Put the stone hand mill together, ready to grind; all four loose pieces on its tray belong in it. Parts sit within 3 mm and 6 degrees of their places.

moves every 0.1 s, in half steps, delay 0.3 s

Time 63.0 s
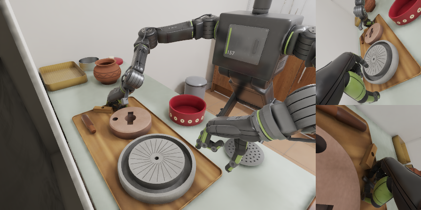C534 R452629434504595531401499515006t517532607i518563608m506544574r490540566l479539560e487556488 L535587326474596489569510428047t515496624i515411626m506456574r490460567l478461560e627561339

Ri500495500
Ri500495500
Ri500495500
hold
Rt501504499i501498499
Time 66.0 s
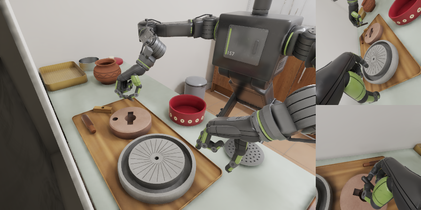C534 R474593393499587451400500501001t518533607i519554609m506545562r490543556l478542551e486551492 L535587326474596489569510428047t515496624i515411626m506456574r490460567l478461560e628560339

R552502407453492498500e520556446
R551504406453492498500e526560444
R552506404453492498500
R549510410458494497500e549588441
R542518423463494497500e560598453
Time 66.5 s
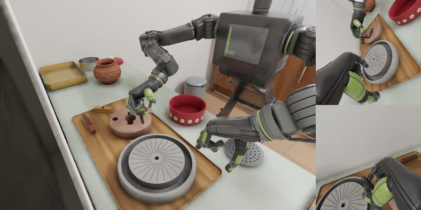C534 R487594369504562422400500495001t518533607i519554609m506545562r490543556l478542551e489562482 L535588326474596489569510428047t515496624i515411626m506456574r490460567l478461560e628560339

R527520448475496500500e554580467
R510512479
hold
R499498504
hold
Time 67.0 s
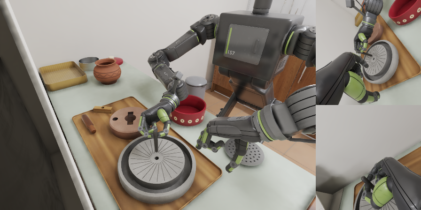C534 R499596346511531406401500488001t518533607i519554609m506545562r490543556l478542551e503584468 L535587326474596489569510428047t515496624i515411626m506456574r490460567l478461560e628560339

hold
R501508501490500501500e517528503
R503516503483500503500e531552509
R503516506489500503500e530546507
R501508504e520526503
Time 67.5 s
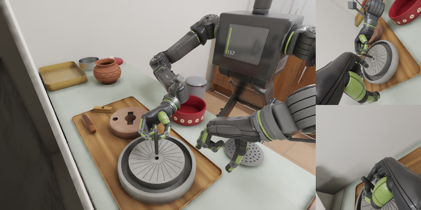C534 R499597346511528405401499489001t518533607i519554609m506545562r490543556l478542551e504586469 L535587326474596489569510428047t515496624i515411626m506456574r490460567l478461560e628560339

R500504503e514516500
R500506503e513516499 L500498503
R500506503i504483487e513516499
R500508503e513514499
hold
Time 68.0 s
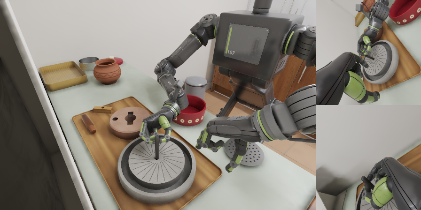C534 R499600346510524403401497489001t518533607i519554609m506545562r490543556l478542551e509594470 L535588326474596489569510428047t515496624i515411626m506456574r490460567l478461560e628560339

hold
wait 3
R499496504
hold
hold
R500496503
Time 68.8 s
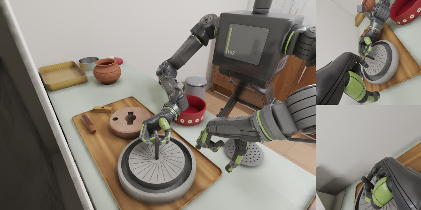C534 R499601346510524403401497489001t518534607i519554609m506545562r490543556l478542551e511596470 L535588326474596489569510428047t515496624i515411626m506456574r490460567l478461560e628560339

hold
R500498503
R500506503
R501514501e516516499
R501516501e521522499
R503518503e518520499
R500518503
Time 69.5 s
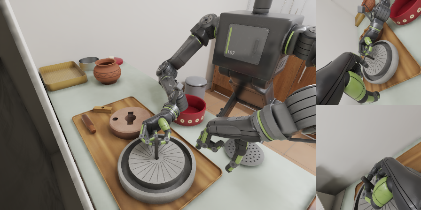C534 R499603346510524403401497489001t518534607i519554609m506545562r490543556l478542551e512597470 L535588326474596489569510428047t515496624i515411626m506456574r490460567l478461560e628560339

R500518503
R500508503t500512493i504483486
hold
hold
Rt499510495i503486490
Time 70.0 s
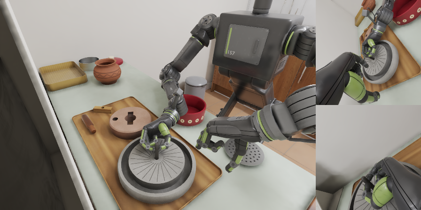C534 R499607346510524403401497489001t518533607i519554609m506545562r490543556l478542551e515601471 L535587326474596489569510428047t515496624i515411626m506456574r490460567l478461560e628560339

Rt500507500i502489497m500500501
Rt500495511i498507513m500499504r500500501l500500501
R500502503t499475518i497536518m500498507r500499502l501499503
Rt497460513i495549511m500498508r500499505l500499503
Rt498463505i496540501m500499507r500498508l500499504
Rm500501505l500499504
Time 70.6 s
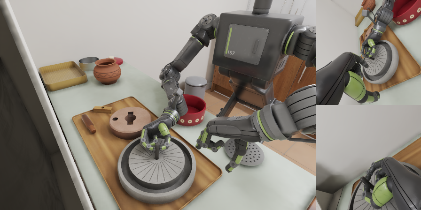C534 R499607346510524403401497489005t518530614i521558618m506544565r490543557l478542551e515601471 L535587326474596489569510428047t515496624i515411626m506456574r490460567l478461560e627560339

Rt500491498r499501503
Rr500500502l500499503
Rl499499504
Rl499499505
Rl499500505
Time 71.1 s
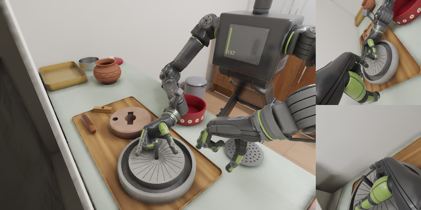C534 R500607346510524404401497489070t515489623i515604624m506544574r490541564l479539556e515600471 L535587326474596489569510428047t515496624i515411626m506456574r490460567l478461560e627560339

Rl499501505
hold
hold
hold
Rl500501501
